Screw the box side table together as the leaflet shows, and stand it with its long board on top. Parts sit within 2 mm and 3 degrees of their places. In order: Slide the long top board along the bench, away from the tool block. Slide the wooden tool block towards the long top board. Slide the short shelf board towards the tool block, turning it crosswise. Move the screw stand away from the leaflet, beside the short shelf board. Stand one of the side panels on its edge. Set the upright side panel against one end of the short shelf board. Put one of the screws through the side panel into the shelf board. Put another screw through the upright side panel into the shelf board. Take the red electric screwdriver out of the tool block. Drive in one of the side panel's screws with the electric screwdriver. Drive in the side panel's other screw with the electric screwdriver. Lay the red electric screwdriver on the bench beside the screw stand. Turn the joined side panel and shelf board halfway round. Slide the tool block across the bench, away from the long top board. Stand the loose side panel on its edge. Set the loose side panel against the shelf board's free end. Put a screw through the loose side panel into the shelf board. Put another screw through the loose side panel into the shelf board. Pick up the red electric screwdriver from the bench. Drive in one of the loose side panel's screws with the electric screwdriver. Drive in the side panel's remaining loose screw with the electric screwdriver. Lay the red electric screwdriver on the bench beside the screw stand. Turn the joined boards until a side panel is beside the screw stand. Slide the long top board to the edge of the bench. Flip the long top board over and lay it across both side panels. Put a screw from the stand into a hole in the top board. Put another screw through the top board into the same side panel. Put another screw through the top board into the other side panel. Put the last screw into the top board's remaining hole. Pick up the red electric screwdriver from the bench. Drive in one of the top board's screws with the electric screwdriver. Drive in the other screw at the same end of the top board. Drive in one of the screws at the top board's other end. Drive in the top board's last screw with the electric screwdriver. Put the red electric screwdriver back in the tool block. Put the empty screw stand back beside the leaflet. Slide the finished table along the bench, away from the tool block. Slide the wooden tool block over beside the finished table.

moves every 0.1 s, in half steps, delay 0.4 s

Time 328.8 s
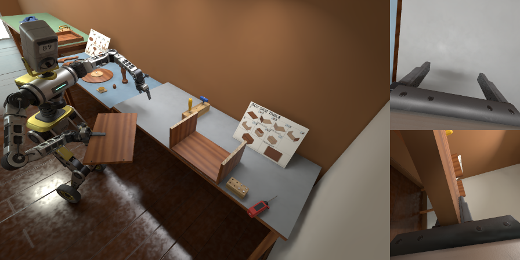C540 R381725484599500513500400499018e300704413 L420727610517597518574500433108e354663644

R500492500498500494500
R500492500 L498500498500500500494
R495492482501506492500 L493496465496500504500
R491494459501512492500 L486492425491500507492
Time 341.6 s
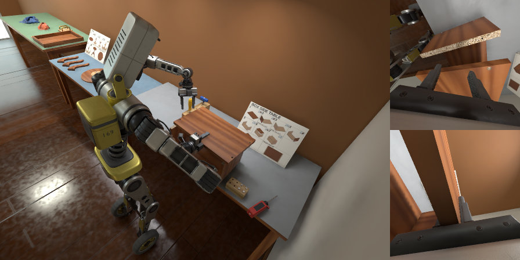C540 R536693470569501572500400501018e528662374 L504685519510594467595500531060e426627552

L498498498500502498500
R500492498506500495500
hold
L500500500
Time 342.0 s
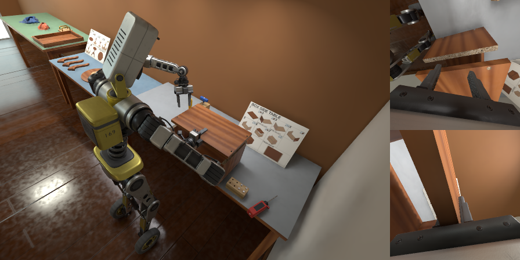C540 R534693476565501576500400501018e531662378 L499685524512594468593501536060e421627553

hold
hold
hold
R496508500 L494512502
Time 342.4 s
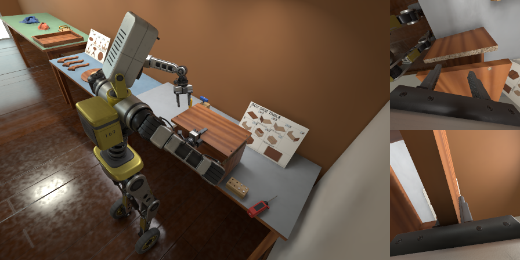C540 R534693476565500576500400501018e531662378 L499685524512594468594500535060e421627553

R494520500 L488524503
R492528501 L486530503
R492520503504500496500 L486526501
R492522501 L490514501
R494520500
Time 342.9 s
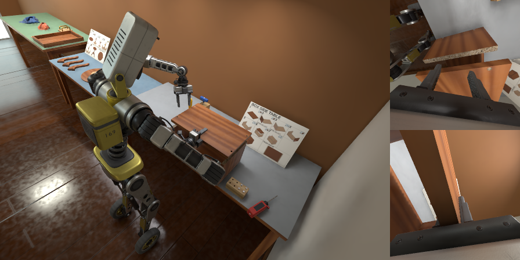C540 R533695476565500576500400500018e531663379 L499687524512594468594500535060e420628553

R496510500
hold
hold
hold
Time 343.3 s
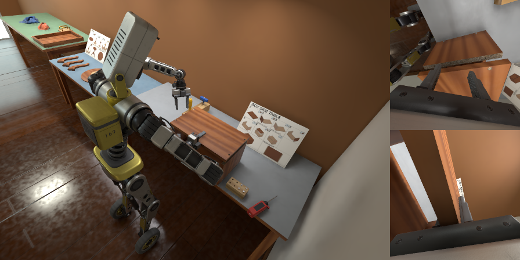C540 R532701476565501576501400501018e530667381 L496691524512594468594500535060e419629554

hold
L500500498
hold
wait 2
R500500500
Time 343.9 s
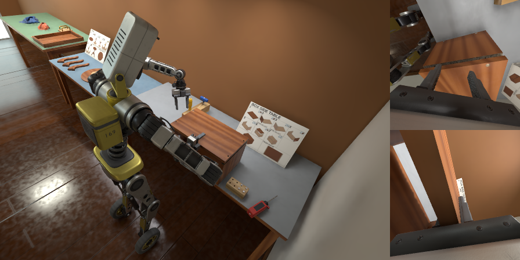C540 R532703476565501576500400501018e529667381 L496691524512594468594500535060e419629554

R500506500
R498508500
R498502502
R500500500
R500500500
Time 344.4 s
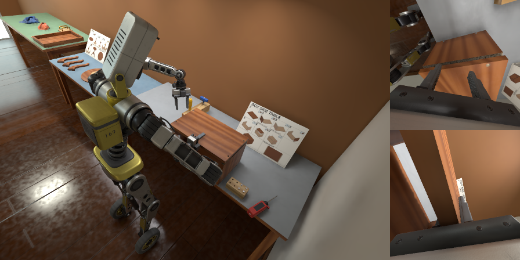C540 R532704476565501576500400501018e529668382 L497691524512594468594500535060e419629554

R500500500
R498500500504502496500
hold
hold
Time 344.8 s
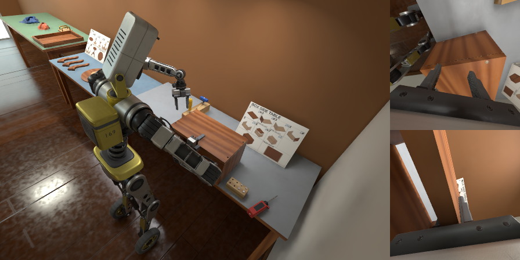C540 R532706476565501576500400501018e529669382 L497691524512594468594500535060e419629554

R500496500504500496500
hold
hold
hold
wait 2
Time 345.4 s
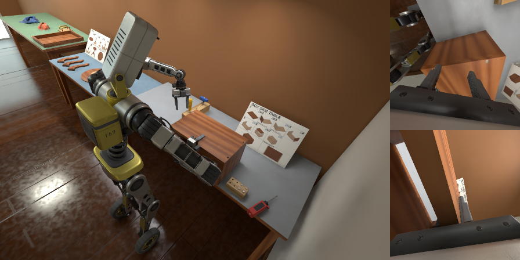C540 R532706476565500576500400500018e529669382 L497691524512594468594500535060e419630554

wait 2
R500496500504500496526 L494498503
R500500500500500500500 L466494521
R500500500500500500528 L435490539
L418490549
R494502496 L418490551
R476504474 L418490551
R456504450 L418490549
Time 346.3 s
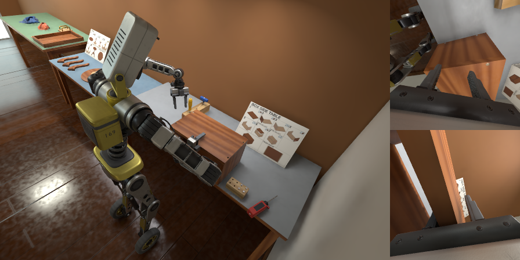C540 R532706476565501576500400501046e529669382 L490690528513594468594500535060e412629556

R445502435500502500500 L418490549
R445502433 L418488551
R449510434502498506500 L418488551
R455522436503494514497 L424490546
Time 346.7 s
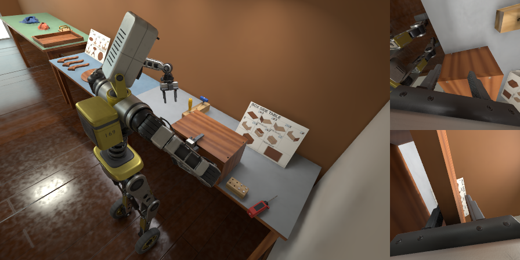C540 R527707471565500576500400501046e528669379 L472688539513594468594499535060e393629560

R471550439503488532500 L454494528
R485580443502482548497e500466472 L485498511
R490598445498480554500
R490600445492480553500
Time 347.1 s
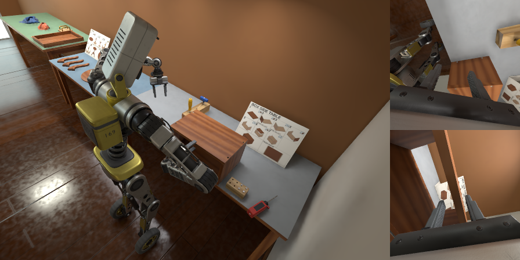C540 R516709457564503577505400500043e524668372 L455686550513594468594499535060e376629559

R491598443484484551500
R495598439478486546496
R499594436475490542500
R504592430471492542500
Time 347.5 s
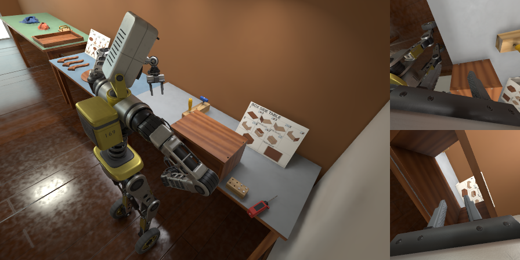C540 R513728445548525584541409504040e524661366 L453685551513594468594500535060e374629558

R508586424467496539500
R515582419465500535496
R521574415463504533500
R525568412459506531500
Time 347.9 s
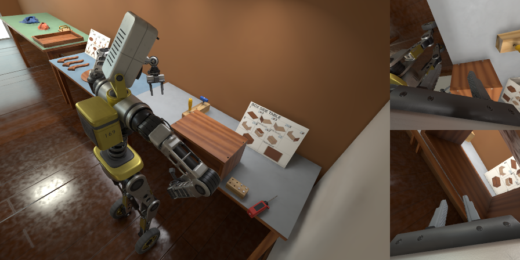C540 R512748431528553580567429523036e524657363 L453685551512594468594500535060e375629558

R534560408458510529500
R540554405458514525496
R550544406456518523500e508488505
R554532406456522519500e508486505
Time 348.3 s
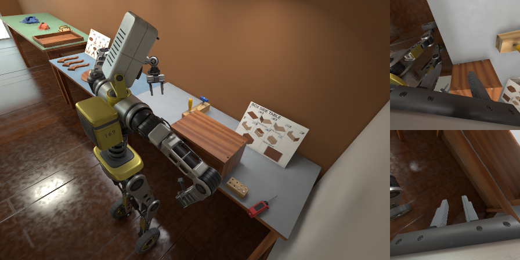C540 R516764412513578562582456537032e524653362 L453685551512594468594500535060e375629558

R555518420463524513500e506492504
R548512434467522511500e511492511
R545508445471520510496e522494528
R540502457477518506500e529492540
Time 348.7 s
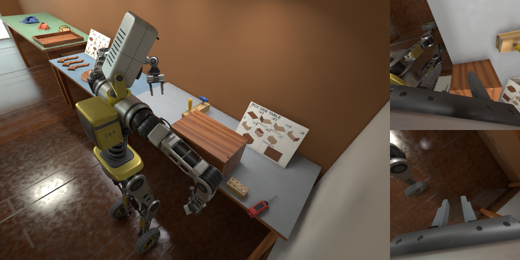C540 R526774392505594533592483535028e526651363 L453685551512594468594500535060e375629558

R535496467482516505500e525490536 L500500500
R534494473484516503500e514492519
R532492475484516503500e505494506
R532492475484514501500e502496502
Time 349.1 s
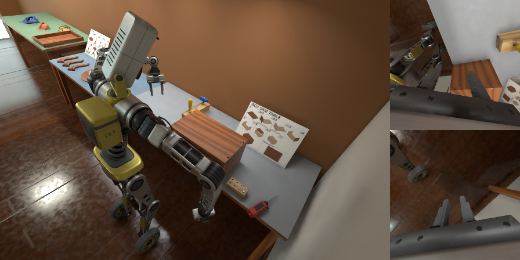C540 R535775380501599512597496522024e529649367 L453685551512594468594500535060e375629558

R536488477484518501500e500496498
R556474474476532502500e498494494
R580458480472546500500e497492492
R584444501476550498500e498494494
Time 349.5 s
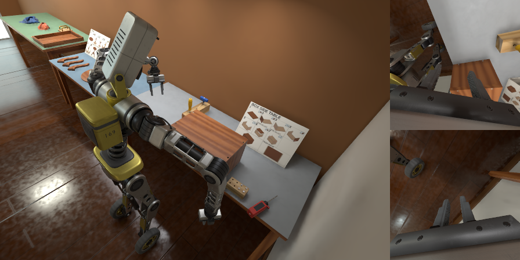C540 R542773375500600501599500511024e531647370 L453685551513594468594500535060e375629558

R576438522482548497500e498492496
R569434544490542495500
R560434555496538496500
R553436567502532496500
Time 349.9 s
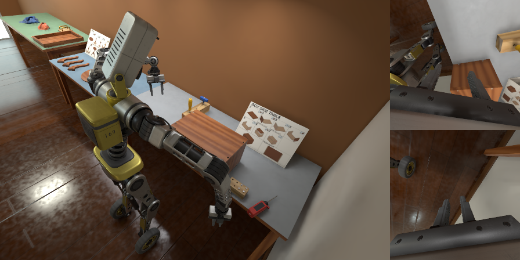C540 R557765372498599483598499482024e531645368 L453685551513594468594500535060e375629558

R546436572506528495500
R542436578510524495500
R536436579514520495500
R532434581517516493500
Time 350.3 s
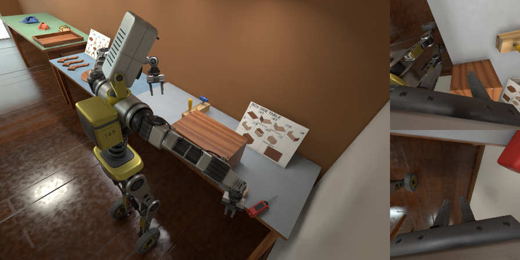C540 R570751383495598481589495454024e532643369 L453685551512594468594500535060e375629558

R530436579517514493500
R526448572514512495500
R523472564512510497500
R522516546
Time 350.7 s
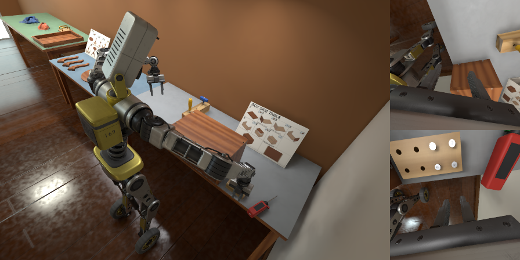C540 R579737400497600491580497441024e533640370 L453685551512594468594500535060e375629558

R518548528e520516548
R511540513 L500500500
hold
hold
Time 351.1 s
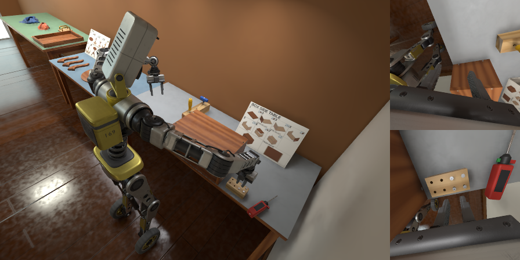C540 R584732413500600500576500435024e535640375 L453685551513594468594500535060e375629558

hold
hold
hold
R500502500
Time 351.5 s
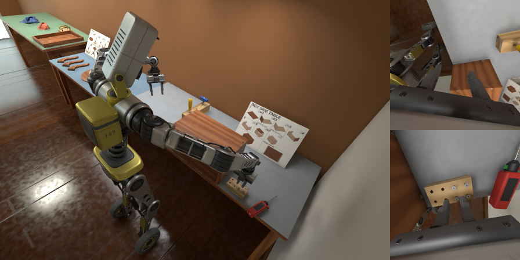C540 R585736415500600500576500435024e537642379 L452685551513594468594500535060e374629558

R500504498 L502502502
hold
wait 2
R500516496
R502532494
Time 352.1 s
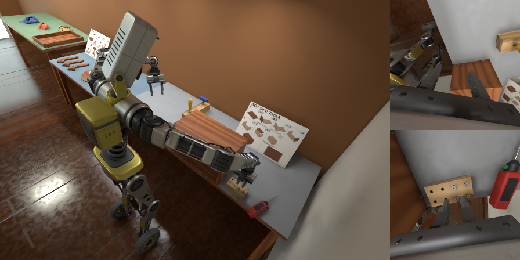C540 R585737414500600500576500435024e537642379 L453686552512594468594500535060e375629558

R502538496
R500534500
R500520500
R500506500
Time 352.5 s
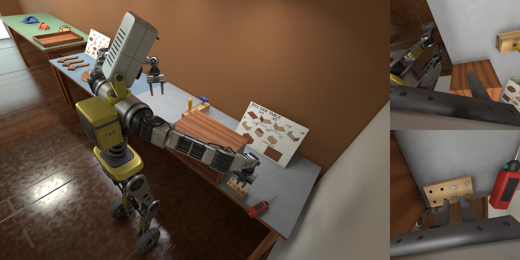C540 R585739414500600500576500435024e537644380 L453686552512594468594500535060e375629558

hold
R500502500500500500497
hold
hold
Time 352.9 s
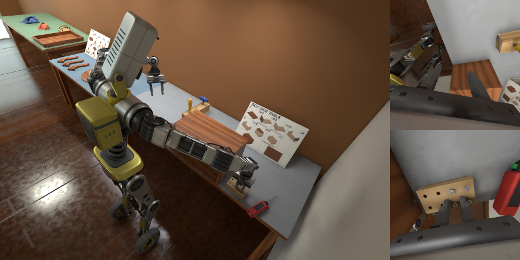C540 R586745414500600500576500435024e538646383 L453686552513594468594500535060e375629558

hold
R500502500500500500497
hold
R500502500500500500497
hold
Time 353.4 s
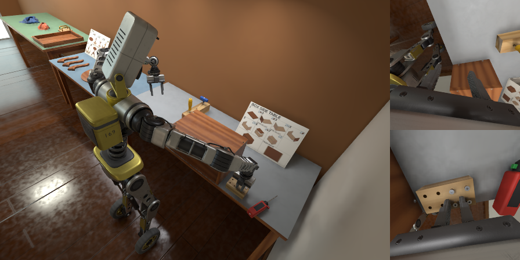C540 R586745414500600500576500435021e538646383 L453686552513594468594500535060e375629558

R500502500500500500497
hold
R500502500500500500497
hold
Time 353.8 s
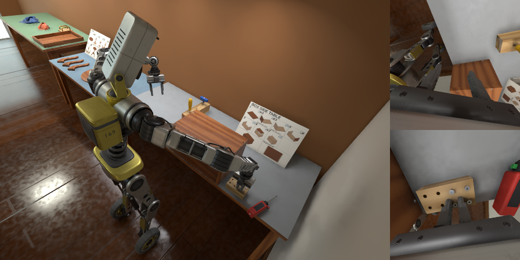C540 R586745414500600500576500435015e538646383 L453686552513594468594500535060e375629558

hold
hold
R500502500500500500497
hold
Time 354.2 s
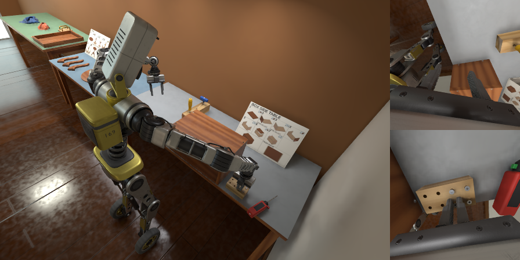C540 R586745414500600500576500435009e538646383 L453686552513594468594500535060e375629558

hold
R500484500
R500462500
R500434500
R498416502
R491406507502502502500
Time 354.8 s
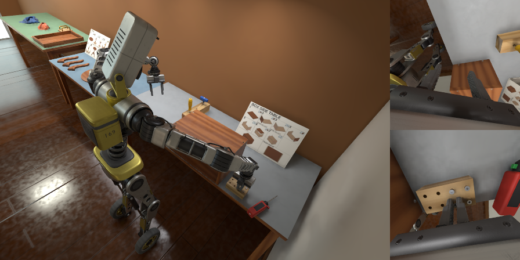C540 R586745414500600500576500435008e538646383 L453686552513594468594500535060e375629558

R485400515502502504500
R480398520502502506500
R476400526500502506500
R473404532499502508500
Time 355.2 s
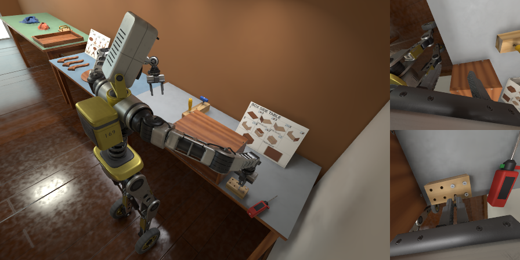C540 R585730414500600500576500435008e535639374 L453686552512594468594500535060e375629558

R469408538499500508500
R462412545501500510500
R456418551501500510500e505480514
R449428556499500510500e510478521
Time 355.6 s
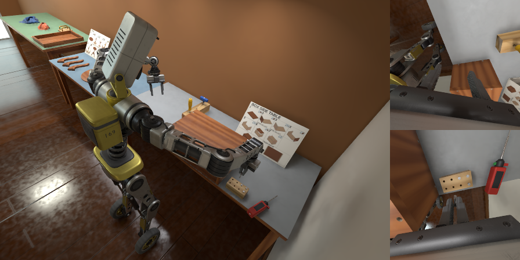C540 R581711418497600501575503434008e533635370 L453686552512594468594500535060e375629558

R443438562499500508500e512480525
R436450567500500506500
R430462569500500506500
R426474570
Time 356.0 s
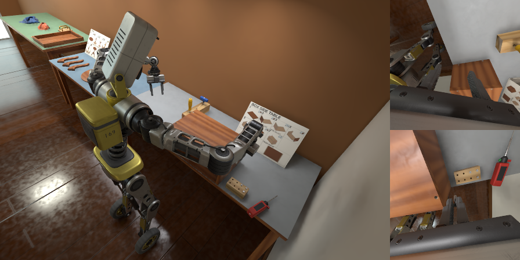C540 R572690429490599501574508433008e534630372 L453686552512594468594500535060e375629558

R424482572500498504500
R422490572
R420498570500500500500
R420502568e514484555
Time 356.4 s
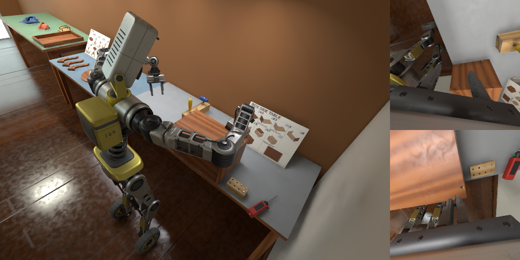C540 R558680443486599501574511433008e537627378 L453686552512594468594500535060e375629558

R420506568500500498500
R420508566500500496500
R418512566500500496500
R420512566500500496500
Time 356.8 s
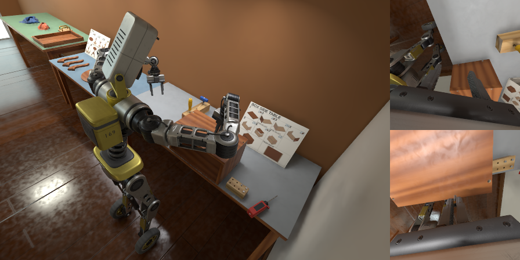C540 R544678457485599500574511434008e539626386 L453686552512594468594500535060e375629558

R420514566500500494500
R419516564500500494500e495488588
R419518564500500494500e486484595
R421516564501500492500e480490597
